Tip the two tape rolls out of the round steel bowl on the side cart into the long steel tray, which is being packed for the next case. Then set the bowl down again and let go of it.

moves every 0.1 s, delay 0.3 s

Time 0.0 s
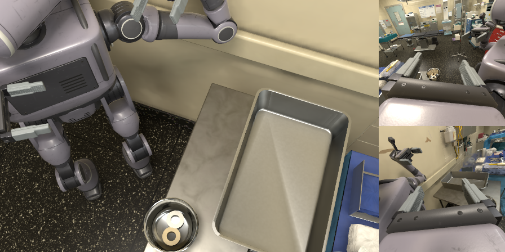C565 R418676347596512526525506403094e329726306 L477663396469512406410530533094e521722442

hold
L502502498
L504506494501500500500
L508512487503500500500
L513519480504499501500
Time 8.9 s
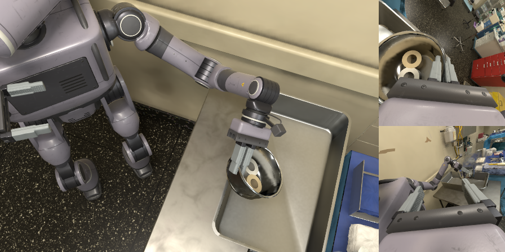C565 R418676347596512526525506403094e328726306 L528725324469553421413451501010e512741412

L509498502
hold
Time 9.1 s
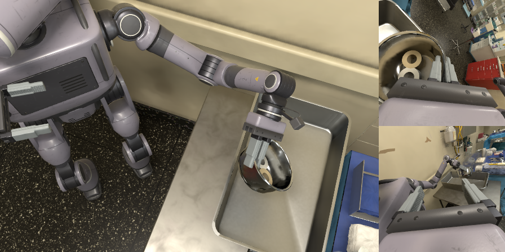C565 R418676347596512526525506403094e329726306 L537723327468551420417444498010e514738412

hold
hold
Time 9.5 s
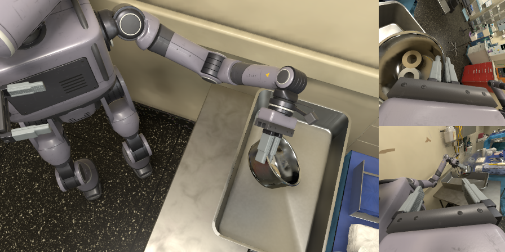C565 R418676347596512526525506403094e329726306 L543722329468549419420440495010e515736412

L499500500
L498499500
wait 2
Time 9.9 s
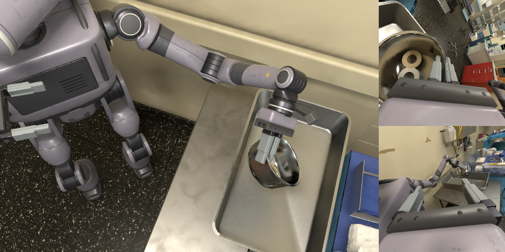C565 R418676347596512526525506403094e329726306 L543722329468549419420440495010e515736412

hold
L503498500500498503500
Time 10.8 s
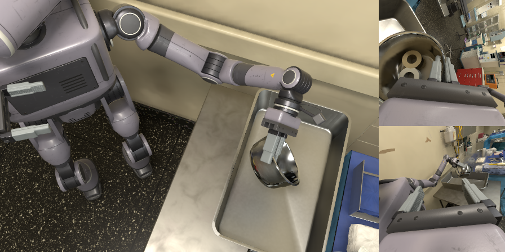C565 R418676347596512526525506403094e329726306 L547722328467545417432428488010e516735411

L520519503502491516500
L517520502501492516500e498502495
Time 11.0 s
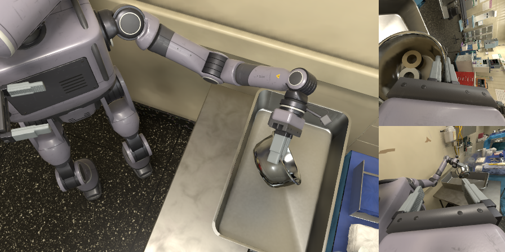C565 R418676347596512526525506403094e329726306 L551724329467543416442420482010e516734411

L514518501500491516500
L512515500500491516500
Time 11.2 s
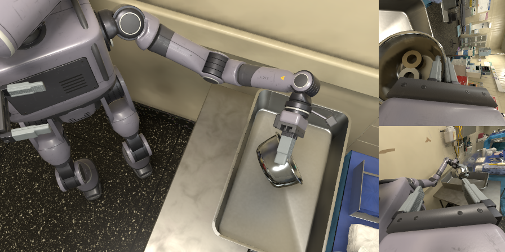C565 R418676347596512526525506403094e329726306 L556728330469540414454414477010e516734411

L511512501501492516500
L511509501501492516500
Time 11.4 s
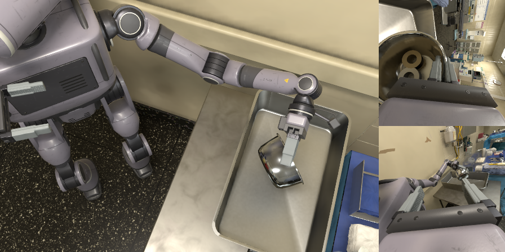C565 R418676347596512526525506403094e329726306 L560733330469537412466410474010e516734410

L511506502500492516500
L510505503500492516500
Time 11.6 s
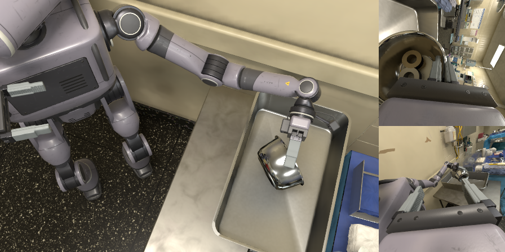C565 R418676347596512526525506403094e329726305 L563737330472533410480406472010e515735410

L510504503500492516500
L509503502500492516500
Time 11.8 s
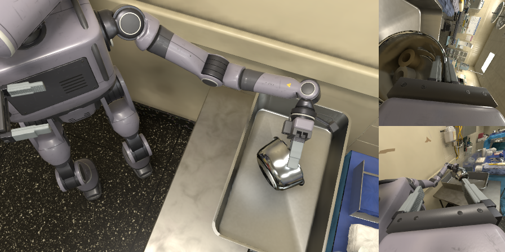C565 R418676347596512526525506403094e329726305 L565739330473531409493405470010e515735409

L509502503500492517500
L509503504500492517500
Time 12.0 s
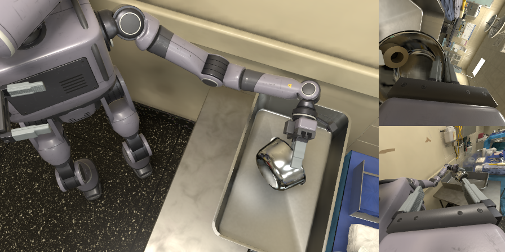C565 R418676347596512526525506403094e329726305 L568740331476528407507405470010e515735410

L508504504500492516500
L507505503500492516500
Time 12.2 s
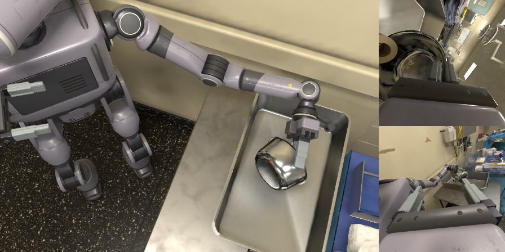C565 R418676347596512526525506403094e329726305 L570741331478525406520407471010e515736410

L507506504500492516500
L507507504500492516500e495507500
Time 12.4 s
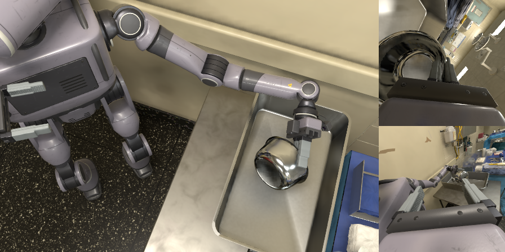C565 R418676347596512526525506403094e329726305 L572742332481523404534410472010e515736410

L506508505500492516500e494508500
L504508504500493515500
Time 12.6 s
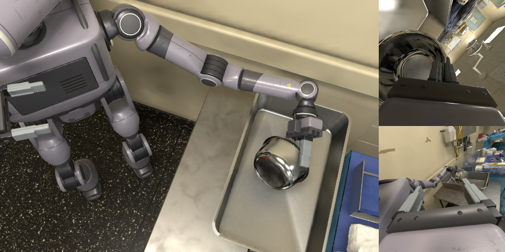C565 R418676347596512526525506403094e329726305 L573743333485521403547415474010e514737411

L503505503500495511500
L502503502500497507500
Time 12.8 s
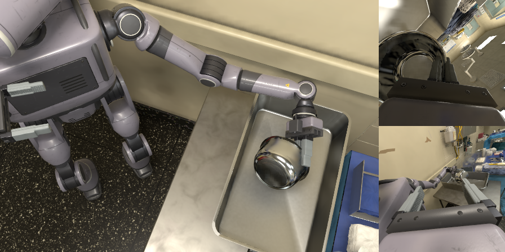C565 R418676347596512526525506403094e329726305 L575745334489519403558422478010e513739411

L500501501500498504500
hold
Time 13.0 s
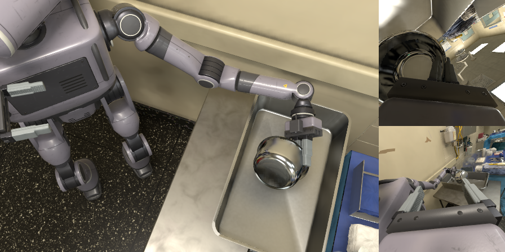C565 R418676347596512526525506403094e329726306 L576747335492518402568429481010e512741411

hold
hold
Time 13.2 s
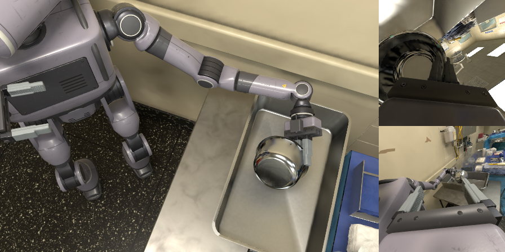C565 R418676347596512526525506403094e329726306 L576748335494518402572433483010e512741412

L499494499500502497500
L498488498500504494500
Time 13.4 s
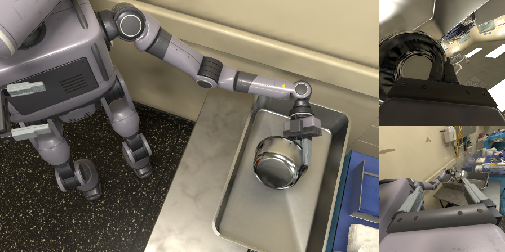C565 R418676347596512526525506403094e329726306 L576748335495518402573434484010e511742412

L496480497499506489500
L495474496499507486500
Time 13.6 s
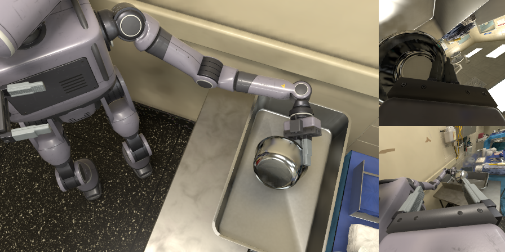C565 R418676347596512526525506403094e329726306 L576748335494518402573433483010e511742412

L494473496500508484500
L493474496500508484500
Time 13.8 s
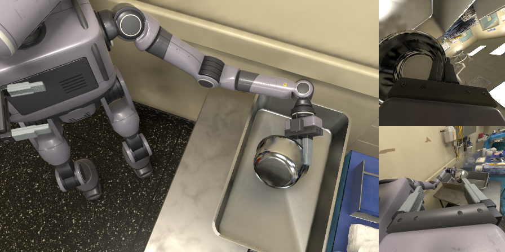C565 R418676347596512526525506403094e329726306 L576744335492519402568429480010e512741412

L492477496499508484500
L492479496499509484500
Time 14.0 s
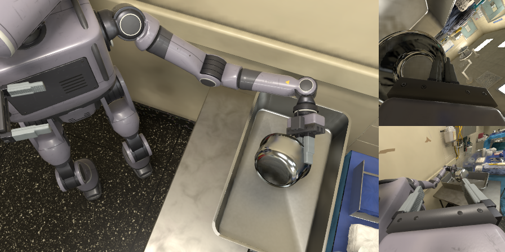C565 R418676347596512526525506403094e329726306 L575738334488520403557421477010e514738412

L491481497500509484500
L490483498500508483500
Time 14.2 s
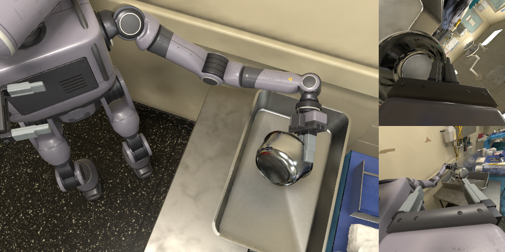C565 R418676347596512526525506403094e329726306 L573733333485521404545415474010e515736411

L490485497499508483500e502494495
L490486497499508484500e502494494
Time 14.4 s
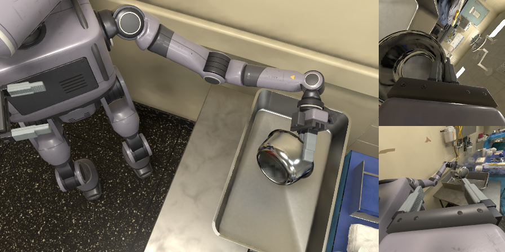C565 R418676347596512526525506403094e329726306 L571728332480523405532410472010e517733410

L489489498500508484500
L489492499500509484500
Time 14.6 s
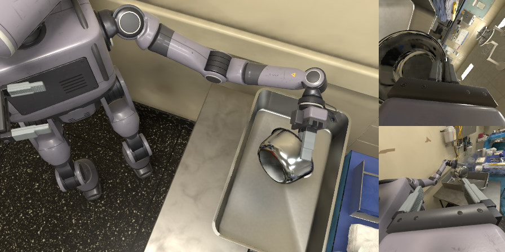C565 R418676347596512526525506403094e329726306 L569725331478526406517406470010e518731410

L489495499500509484500
L489496498500508484500
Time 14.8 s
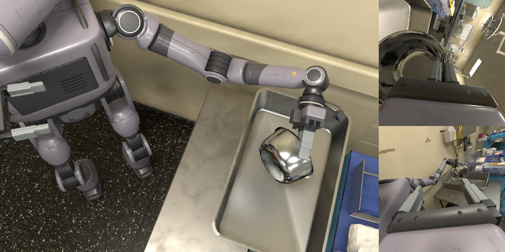C565 R418676347596512526525506403094e329726306 L567722331475528407503405470010e518730409

L488495499500508483500
L486495499499509483500
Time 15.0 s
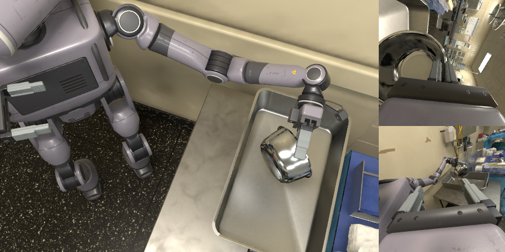C565 R418676347596512526525506403094e329726306 L564721330472532409489405470010e519729409

L483496498499509484500
L479498496500508484500
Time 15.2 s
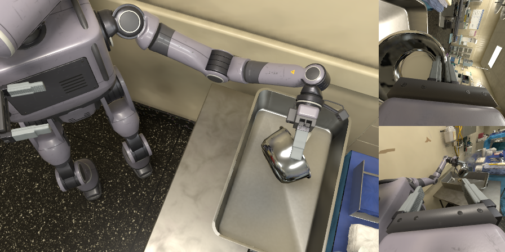C565 R418676347596512526525506403094e329726306 L562720330471535411475407471010e519729409

L474500494500508484500e495510500
L470501492500509484500e493512499
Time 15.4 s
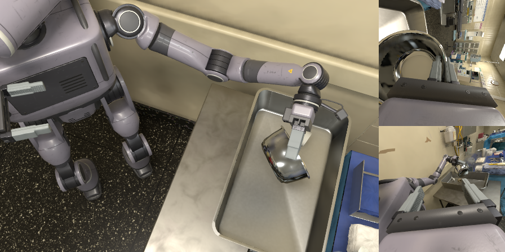C565 R418676347596512526525506403094e329726306 L559719330469539413461412475010e519729409

L466503491500509484500e493513501
L463504490500508484500e492513502
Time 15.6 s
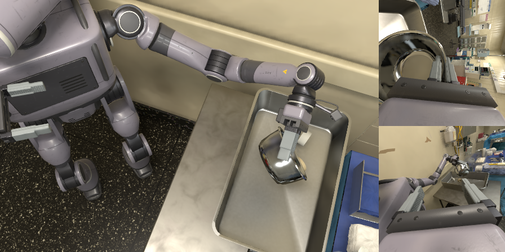C565 R418676347596512526525506403094e329726306 L554719329469543415448417477010e518730410

L461506488500508484500e492513501
L460506487499509484500e492512500
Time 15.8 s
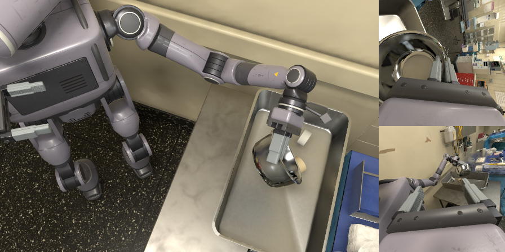C565 R418676347596512526525506403094e329726306 L547719327469546417437425481010e517732410

L458508487499509484500e492511499
L457508487500508484500e492510498
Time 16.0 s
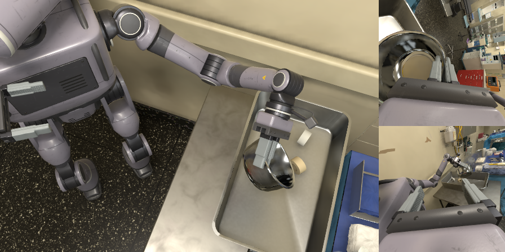C565 R418676347596512526525506403094e329726305 L538720325470550419427433486010e515735410

L457509487500508485500e492509496
L457510486500508485500e493508495
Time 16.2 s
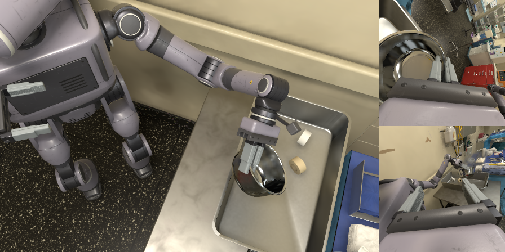C565 R418676347596512526525506403094e329726305 L529722321471553420418443492010e514738410

L457512486500508484500e493507494
L457512487500508484500e493506492
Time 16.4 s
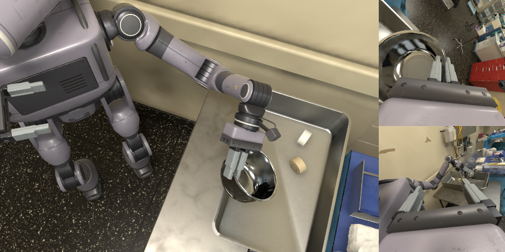C565 R418676347596512526525506403094e329726306 L517725318473557423410456498010e511741409

L458512487499508485500e493505491
L459513487499508485500e492505489
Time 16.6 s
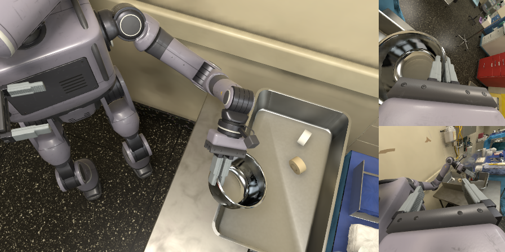C565 R418676347596512526525506403094e329726306 L510727315475560424407464502010e510742409

L461516488500508484500
L461518488500508484500
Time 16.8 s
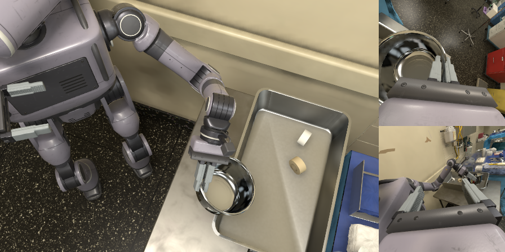C565 R418676347596512526525506403094e329726306 L501730313478563425403476508010e508744407

L461520487499508485500
L461523486499507486500
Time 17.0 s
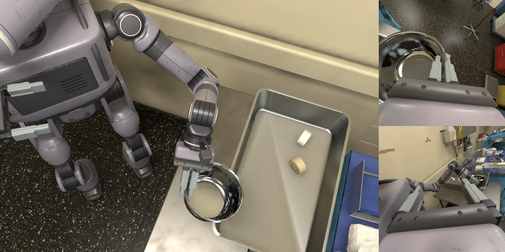C565 R418676347596512526525506403094e329726305 L491733310481565426402488515010e507745404

L463528485500505491500
L466533485500503496500
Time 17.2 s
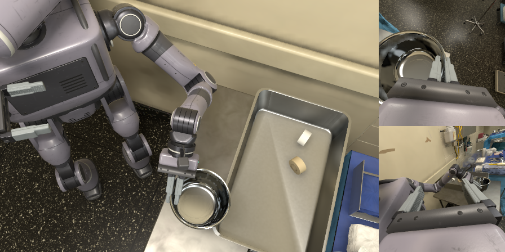C565 R418676347596512526525506403094e329726305 L483737307484567427402500521010e505746402

L478541489500501498500
L490547495
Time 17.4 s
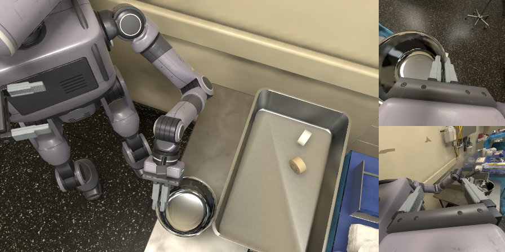C565 R418676347596512526525506403094e329726305 L474743304487568427404510526010e502747399

L498546499
L501541500500499500500
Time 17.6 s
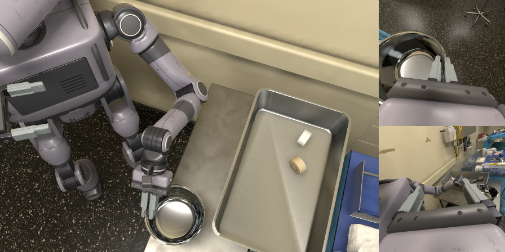C565 R418676347596512526525506403094e329726305 L467751300487568428405512528010e498750397

L501530500
L500521500
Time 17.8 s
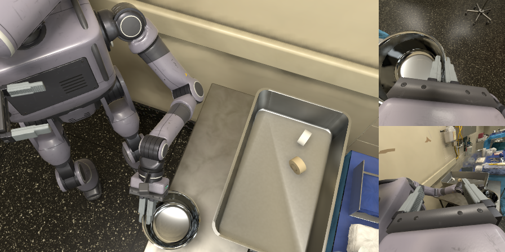C565 R418676347596512526525506403094e329726305 L465762300487568428405512528010e495753400

L500512500
L501507501
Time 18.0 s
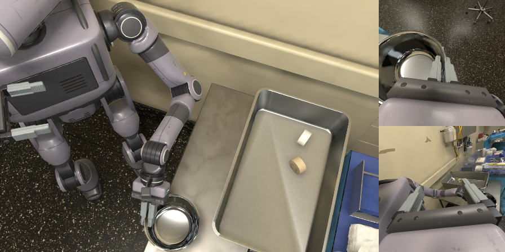C565 R418676347596512526525506403094e329726305 L466771300488568428405512527010e494756404

hold
L501502500
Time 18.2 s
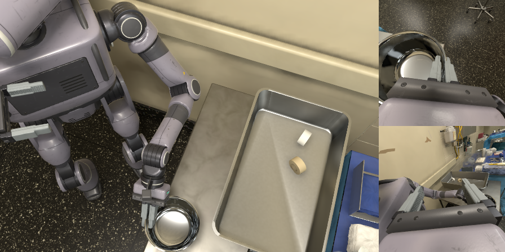C565 R418676347596512526525506403094e329726305 L465775300488568428405512527010e493757405

hold
hold
